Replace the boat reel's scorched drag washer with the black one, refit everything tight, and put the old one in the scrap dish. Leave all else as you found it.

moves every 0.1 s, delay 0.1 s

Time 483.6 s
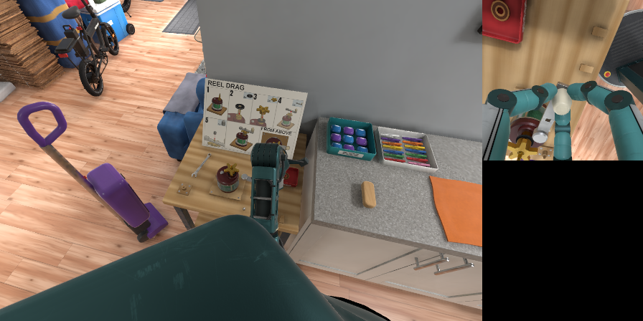C554 R522661348500600501453501412014t500484652i513507652m487508652e513639276 E566554

R466465526500492501500
R467471525500493501500
R474493520500495501500
R483518513500496500500
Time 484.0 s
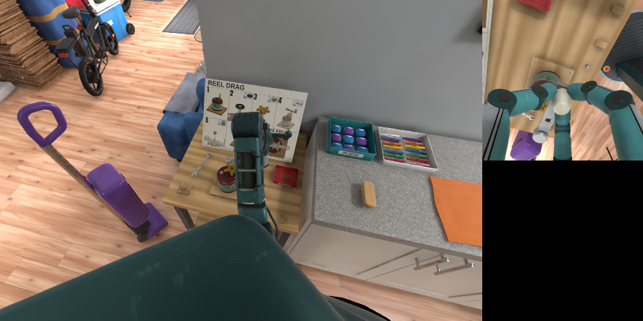C554 R507646359500600501463501407014t500484652i513507652m487508652e506629291 E566554

R492528505
R498524501
R501514499
hold
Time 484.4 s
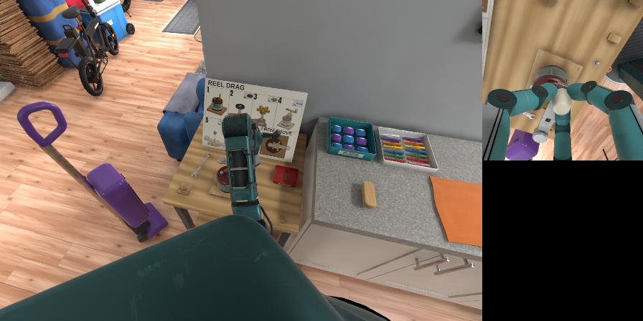C554 R504655361500600500466500406014t500484652i513507652m487508652e505632288 E566554

hold
hold
R501503500
R501507500500501500500
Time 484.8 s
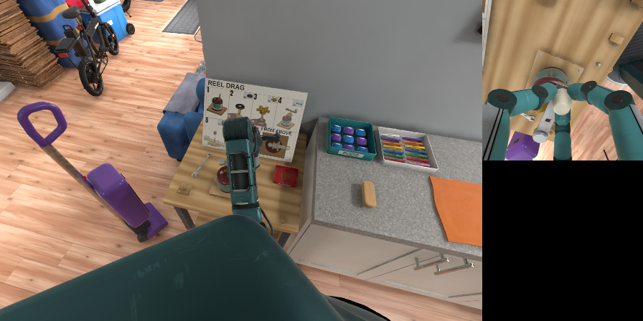C554 R504656361500600501466501406014t500484652i513507652m487508652e506632288 E566554

R501509499
R500508500
R500507500
R500506500
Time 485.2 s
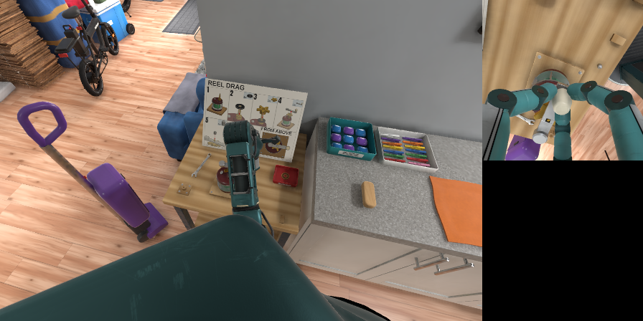C554 R504660361500600500465500406014t500484652i513507652m487508651e506633286 E566554

R501504500
Rm514491492
hold
hold
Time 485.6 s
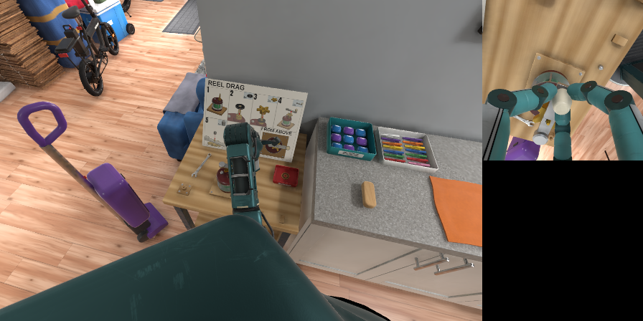C554 R504661361500600501465500406014t500484652i513507652m487508651e506633286 E566554

R500499499t500506497i493495496m507495496
Rt500499500i499500500m501500500
R500498500i501500500m499500500
R501496500t500499500i501501500m499501500
R501486500t500499500i501501500m499501500
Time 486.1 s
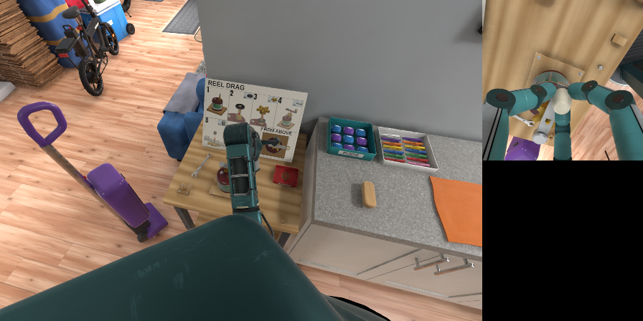C554 R504660361500600501465500406018t500482652i514508652m485509652e506633286 E566554

R500475500
R500462499m501499499
R500458496499501500500t500500499m502499498
R499477486499504500500
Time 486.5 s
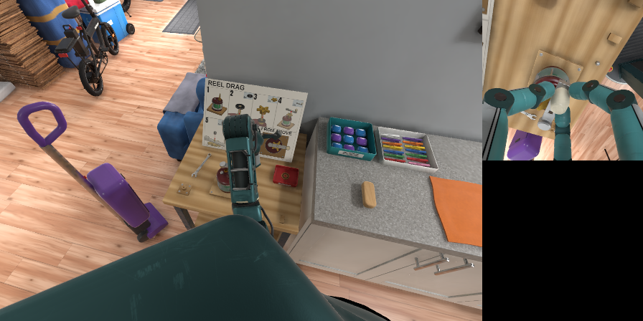C554 R504649361500600501465501406021t500481652i515509652m483510652e505629291 E566554

R498506474499507500500
R497530468499508500500i500500499
R497540469500508500500
R498545471500508500500i502501500
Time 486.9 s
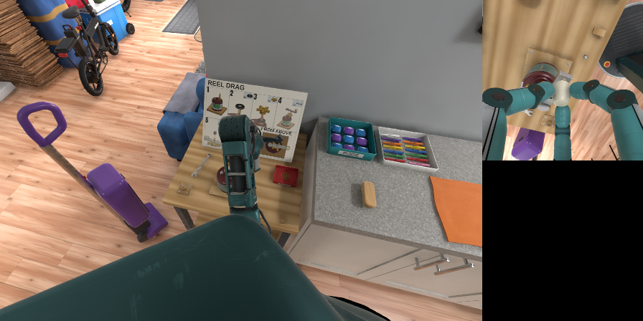C554 R504650352500600500457500410020t500481651i515509652m484509651e505634285 E566554

R498547473500508500500t500500501m499501501
R498548478500506500500t500499501
R499550483500505500500
R499547490
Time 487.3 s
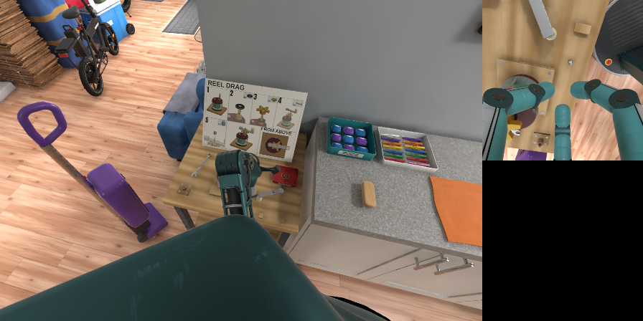C554 R503672341500600500448500415022t500480652i517510652m483510652e506643266 E566554

R500541495
R500532499500500500500m499501500
R500523500
R500513500
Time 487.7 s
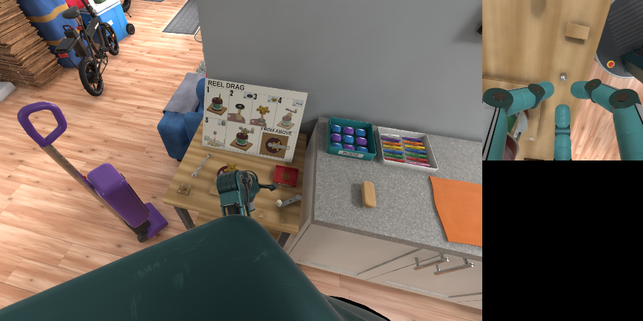C554 R503688339500600500446500416023t500480652i517510652m483510652e507645261 E566554

hold
hold
hold
hold
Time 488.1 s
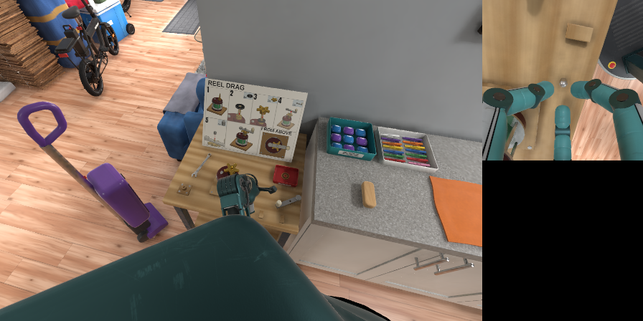C554 R503690339500600500446500416024t500480652i517510652m482510652e507645261 E566554

R500508500500501500500
R499516499
R499518498
R500514499
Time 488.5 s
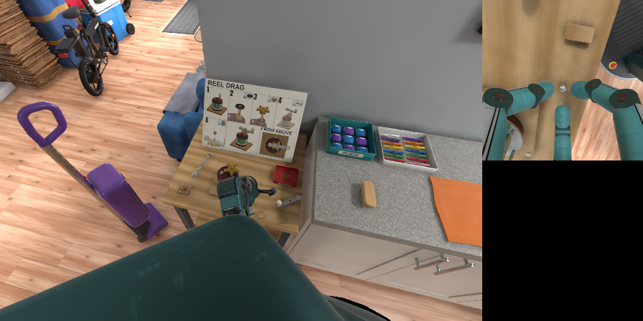C554 R503694339500600500445500416024t500480652i517510652m482510652e507645260 E566554

R500510500
R500508500
R500504500
R500502500
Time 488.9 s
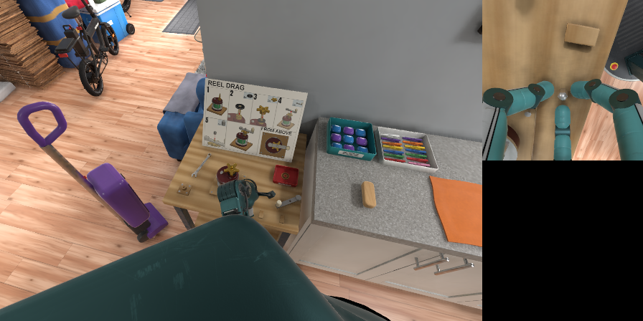C554 R502698339500600500445500416024t500480652i517510652m482510652e507645260 E566554

hold
Ri501501500
Rt500502500i498499500m501499500
Rt500505500i496498500m503498500
hold
Rt500505500i496498500m503498500
Rt500505500i496498500m503498500
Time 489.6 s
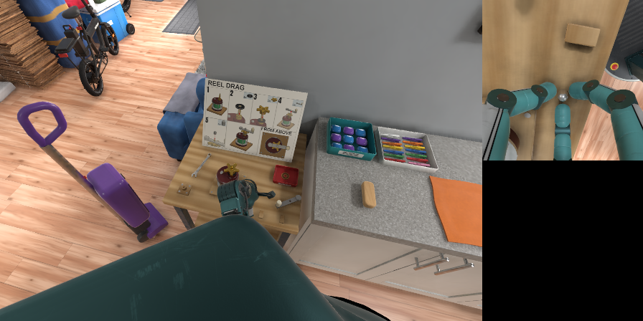C554 R502698339500600500445500416016t500484652i514508652m485509652e507645260 E566554

Ri496498500m503498500
Rt500505500i496498500m504498500
Rt500505500i496498500m504498500
Rt500503500i500500501m501499500
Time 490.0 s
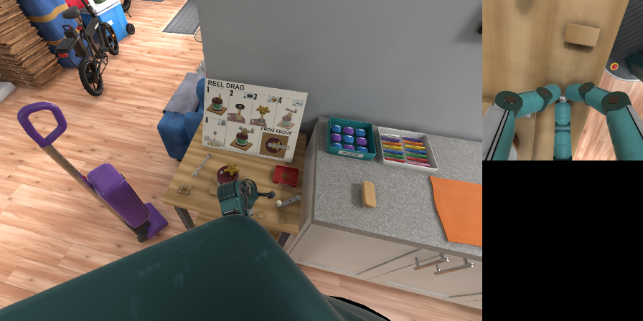C554 R502698339500600500445500416008t500489653i510506653m488507652e507645260 E566554

Rt500502498i496498497m504498497
Rt500504496i493496495m507496495
Rm507496496
Rt500505498m506497498
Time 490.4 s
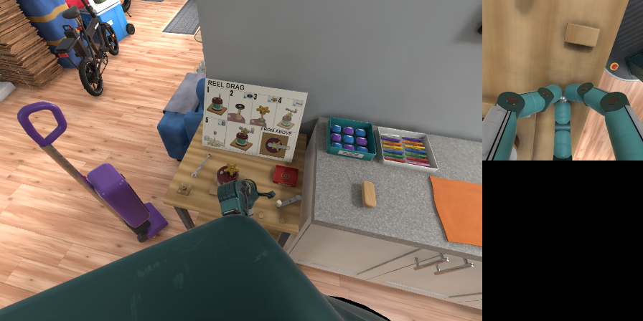C554 R502698339500600500445500416006t500490652i510506652m489507652e507645260 E566554

Ri494497497
hold
hold
R500496500e500496501
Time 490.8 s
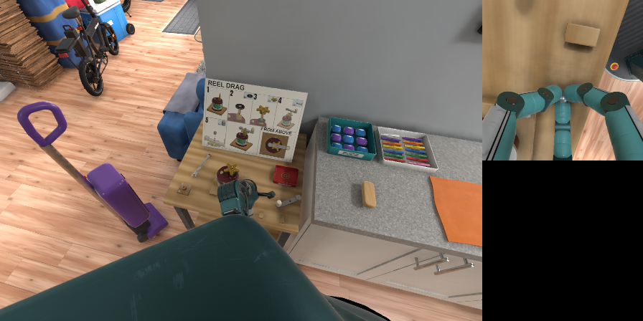C554 R502698339500600500445500416006t500490652i509505652m489507652e507645260 E566554

R500488500e500488501
R500480500e500480501
R500474500e500477501
R500471500e500477501
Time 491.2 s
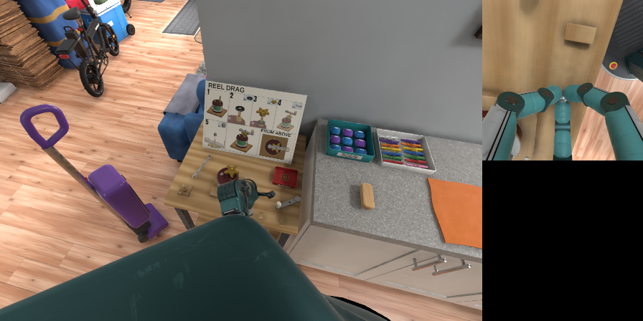C554 R502698339500600500445500416006t500490652i509505652m488507652e507644260 E566554

R500473500e500477501
R500477500e500477501
R500479500e500477501
R500479500e500478501
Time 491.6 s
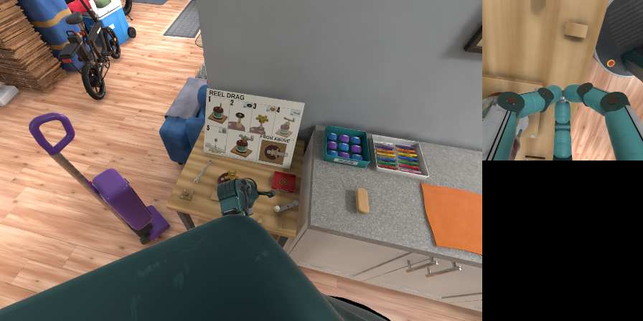C554 R502696339500600500445500416006t500490652i509505652m488507652e507645260 E566554

R500481500m506496496e500478500
R500488499e500482500
hold
hold
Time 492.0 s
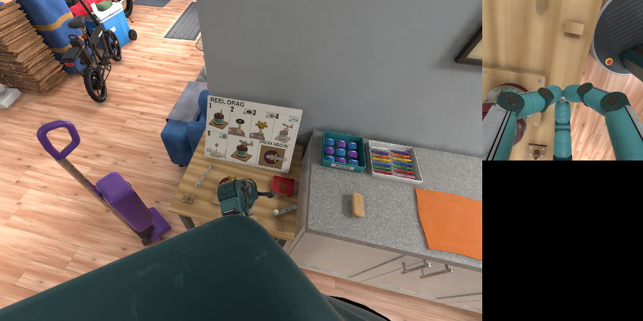C554 R502698339500600500445500416006t500490652i509505652m489507652e507645260 E566554

hold
hold
hold
R500487500
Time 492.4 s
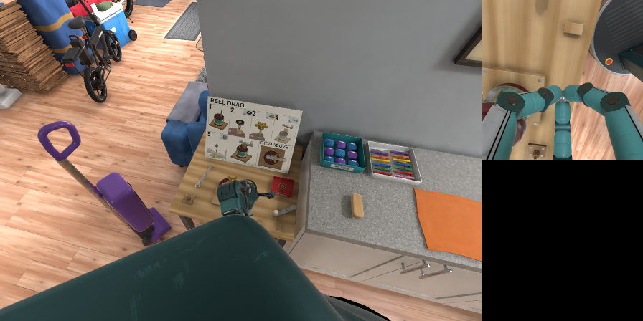C554 R502698339500600500445500416006t500490652i509505652m489507652e507645259 E566554

R500473502
R495462512500495499500
R490460523499488499500
R484467537499481500500
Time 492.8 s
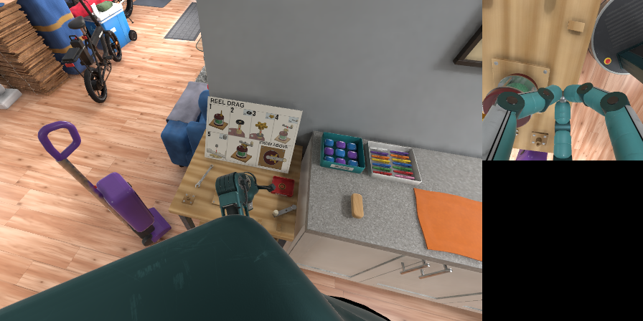C554 R500685343501600500452500412006t500490652i509505652m489507652e506644266 E566554

R480478546500476500500i495497498
R480486547500476500500
R482490541500479500500
R488501527501486501500
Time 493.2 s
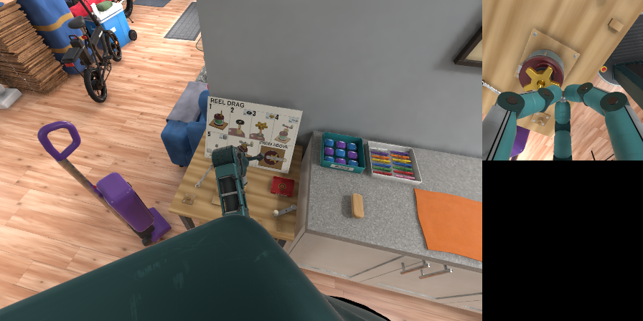C554 R493678361501600499482499402006t500490652i510506652m489506652e503636281 E566554

R494512513501493501500
R499513503
R500505500
hold
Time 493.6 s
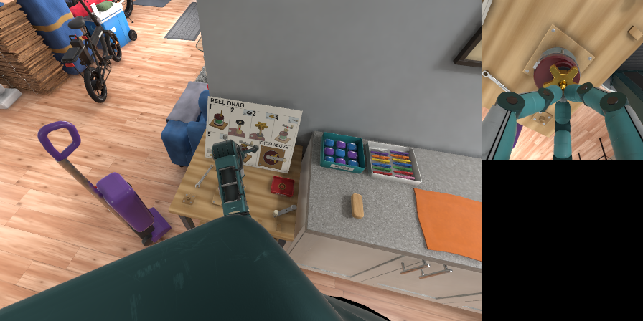C554 R491681364500600500488500401006t500490652i510506652m489506652e502635284 E566554

hold
R499503499500499500500
R499505499
R500506499500499500500
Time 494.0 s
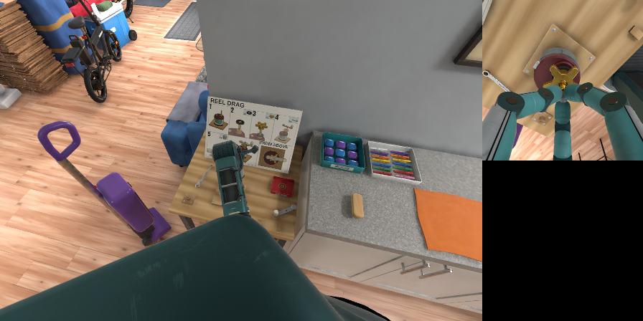C554 R491682364500600500489500401006t500490652i510506652m489506652e502635283 E566554

R500505499
R500505500
R500505500500502500500
R500504500500513500500
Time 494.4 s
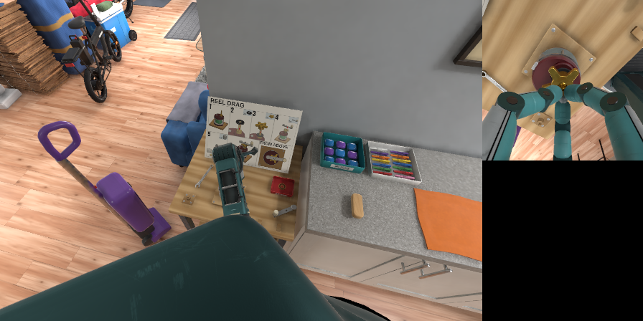C554 R491684364500600500488500401006t500490652i510506652m489506651e502635283 E566554

R500503500500528500500
R500502500500544501500i494496497m505497498
R500502500499555501500
R500502500499561500500
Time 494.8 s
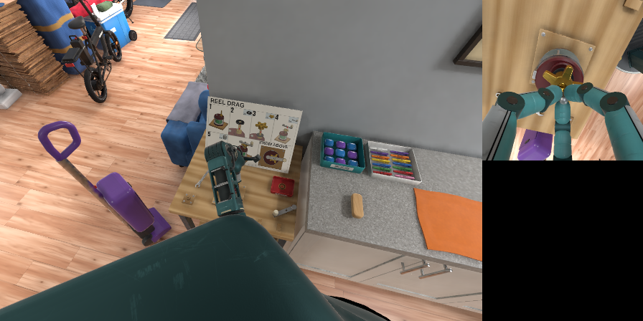C554 R491684364499600500439499421006t500490652i510506652m489507652e498632287 E566554

R500501500499563500500
R501501500502563501500
R501501500504563502500
R501501499504563503500
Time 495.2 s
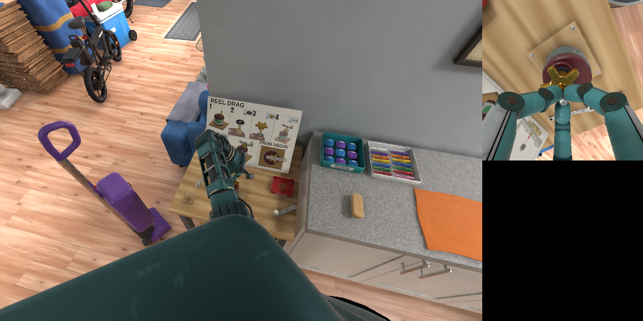C554 R491684364498600503401498486006t500490652i510505652m488507652e494623296 E566554

R501501499503562505500
R501501499502562506500
R501501499501562507500
R501501499500562508500
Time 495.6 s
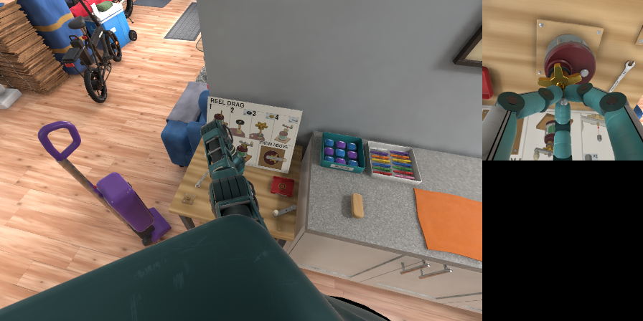C554 R490684364497599512434489574006t500490652i509505652m488507652e495608309 E566554

R501501499499562509500
R501501499497561509500
R501501499496561509500
R501500500495562508500
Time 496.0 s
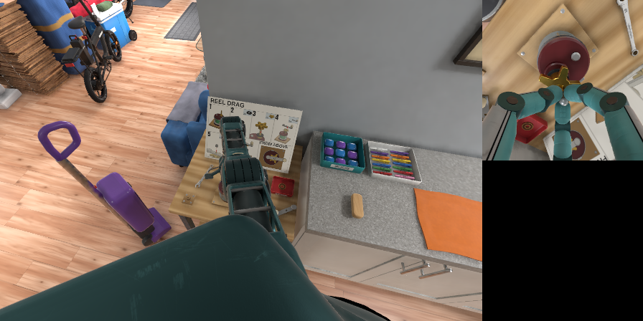C554 R491684364497599512515488598006t500491652i510506652m488507652e503604312 E566554

R501501500494561508500
R501501500493562507500
R500501501493561505500
R500501501492562503500
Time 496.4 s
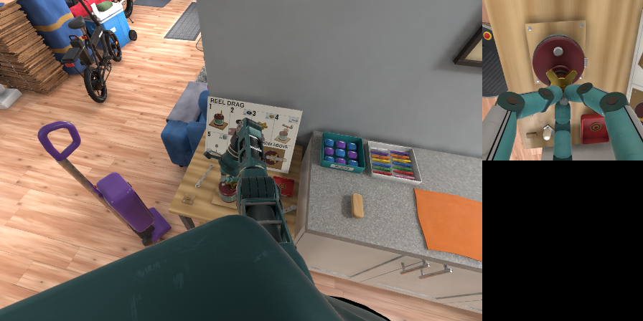C554 R491684364497600505585500553006t500490652i510505652m488507652e510616305 E566554

R500501501492562502500
R500501501495562502500
R500501500498562501500
R500501499499562500500
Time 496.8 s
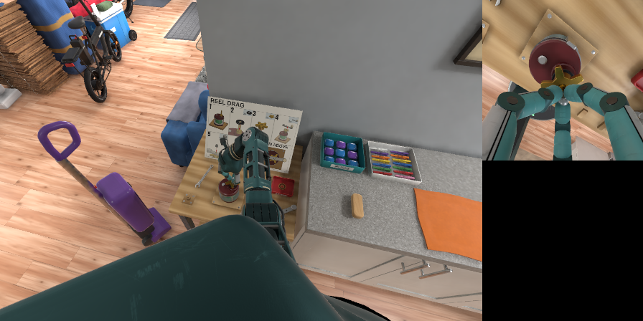C554 R491684364497600499595502469006t500490652i510505652m488507652e511628293 E566554

R499501499499560500500
R499501500499552501500
R499501501500540500500
R500501502501522499500
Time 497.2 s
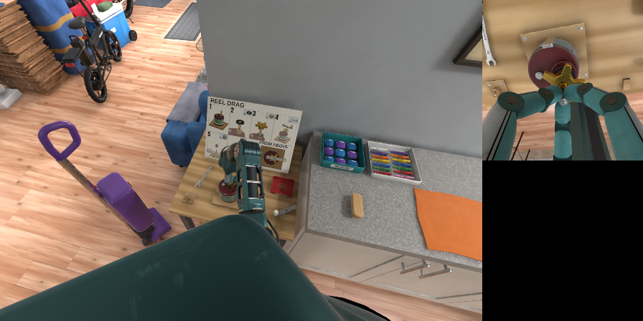C554 R491684364495600498555502416006t500490652i509505652m488507652e509634286 E566554

R500501502501508499500m507497497
hold
hold
R501500501501497499500t500503498i495498497m505498497
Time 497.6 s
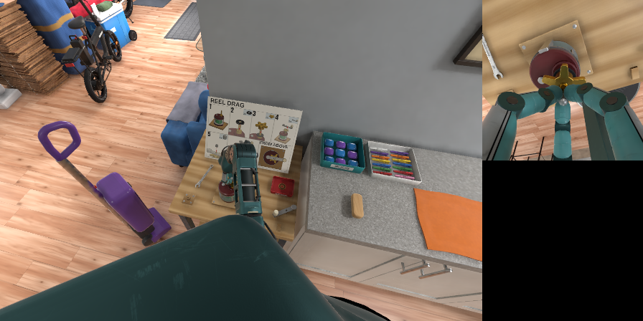C554 R490685364495600499544501410006t500491652i509505652m488507652e508635284 E566554

R501500501501494499500t500501499i498499499m502499499
R501500501501492500500t500499500i501500500m499500500
R501499500500489500500t500499500i501501500m499501500
R501499500501478500500t500498500i502501500m498501500
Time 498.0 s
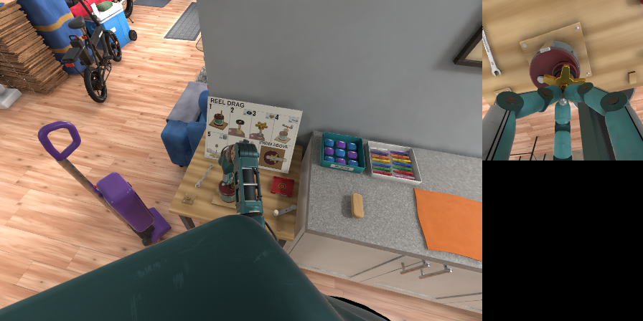C554 R491684364495600499553502415009t500489652i511506652m487507652e508635284 E566554

R501499500502466500500t500497500i502501500m498501500
R501500500502454500500t500496500i503502500m497502500
R500499501502446500500t500495500i503502500
R500499501503442501500m499500500
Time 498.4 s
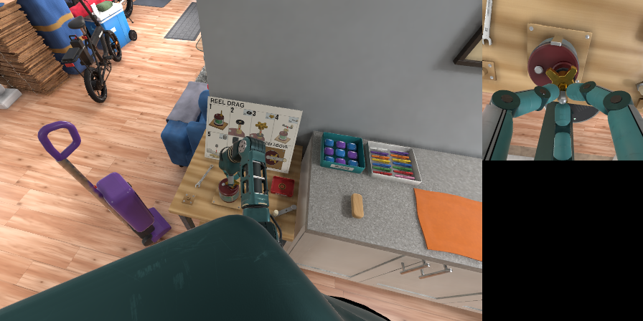C554 R491684364496600499587503451014t500486652i513507652m485509652e510632288 E566554

R500499501504441501500
R500500500506441500500
R500499500508442499500
R500499499509442498500
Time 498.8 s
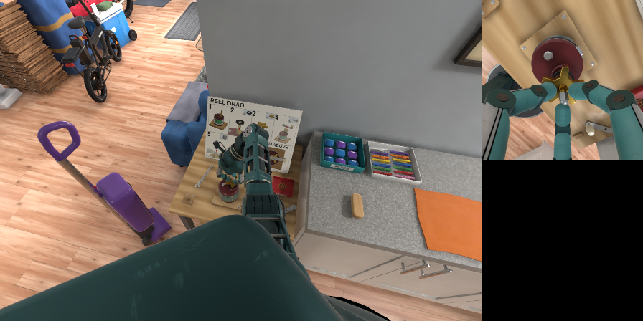C554 R491684364496600503595503531018t500483652i515508652m485509652e511621301 E566554

R500499499509441497500
R499500499508441496500
R499500500506442495500
R499499500505441493500
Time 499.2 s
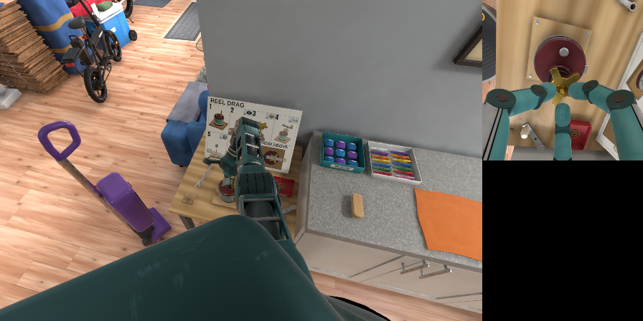C554 R491684364493599511532491594018t500483652i515508652m485509652e506607311 E566554

R499499500505441493500
R499499499504442493500
R500500499503442492500
R500500500502441492500
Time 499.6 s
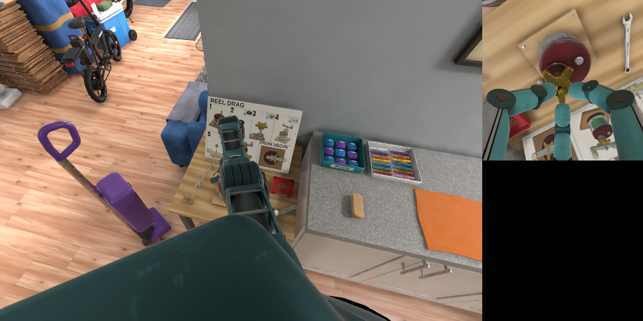C554 R491684364493599511451487586018t500483652i515508652m485509652e498607310 E566554

R499501500501441493500
R499500501499441494500
R499500501498441495500
R500500501498441496500
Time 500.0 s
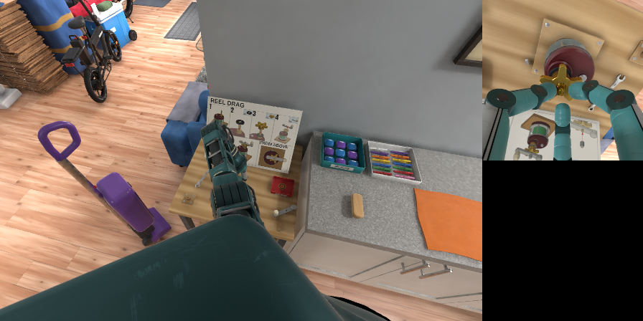C554 R491684364494600505403493521018t500483652i515508652m485509652e495616302 E566554

R500501500498441497500
R500501500500441498500
R500501499501443499500
R501501499502451500500
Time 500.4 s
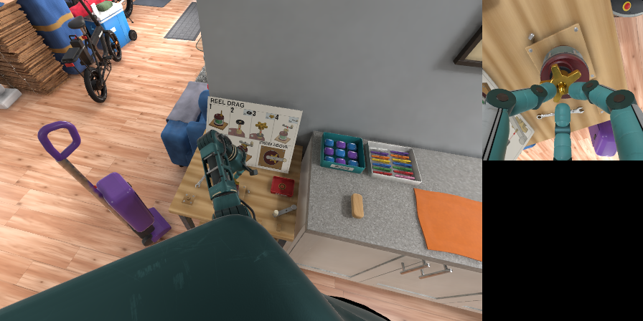C554 R490684364496600499418496443018t500483652i515508652m485509652e497628291 E566554

R501501500503462500500
R501501500502478500500
hold
hold
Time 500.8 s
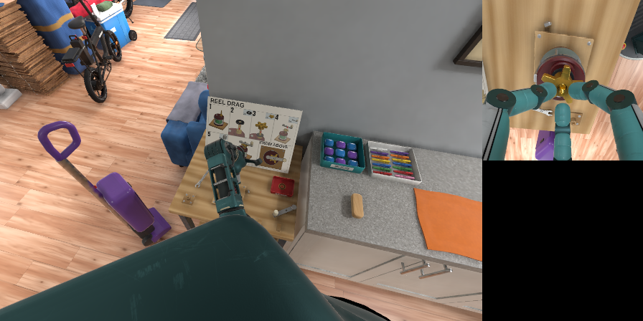C554 R491684364496600499444497417018t500483652i515508652m485509652e499632286 E566554

hold
Rt500504500i496498500m504498500
hold
R500499499t500504500i496498500
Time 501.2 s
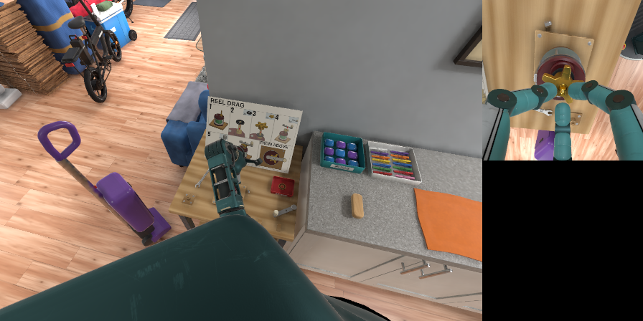C554 R491685364496600499444497417013t500486652i512507653m487508652e500632286 E566554

Rt500504500i496497500m504498500
Rt500504500i496498500m504498500
Rt500504500i496497500m504498500
Rt500504500i495497500m504498500
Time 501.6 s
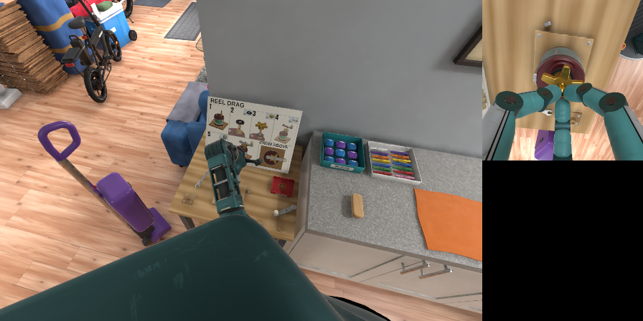C554 R491684364496600499444497417003t500490652i508505653m491505652e500632286 E566554

Rt500504500m504498500
R500500500t500504500m504497500
Rt500502499i496497497m504498498
R500501500500507500500t500502498i495497496m504498497
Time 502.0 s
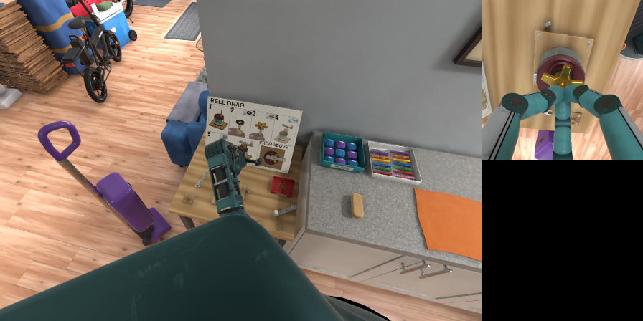C554 R491684364496600500444497417000t500493653i506504654m493504653e500632286 E566554

R500501500499520500500t500504498i494496497m504497497
R499501500498535501500i496497499
R499501500497549501500t500504499i494496498m505497498
R499501500498558501500t500504498i493496496m506497497
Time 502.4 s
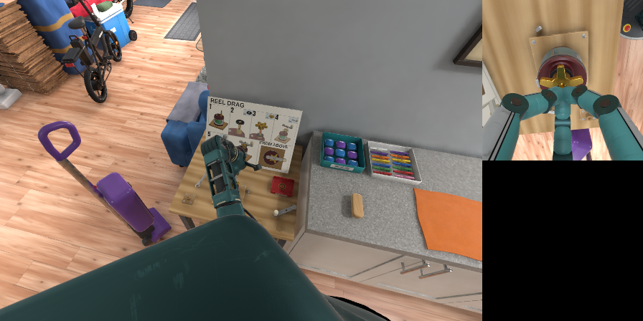C554 R491684364495600500419496442000t500494652i505503653m494503652e498630290 E566554

R499501500500561502500t500505498i492496496
R500501499502561503500i492495495m507496496
R500501499502561505500
R500502499500561506500t500505497
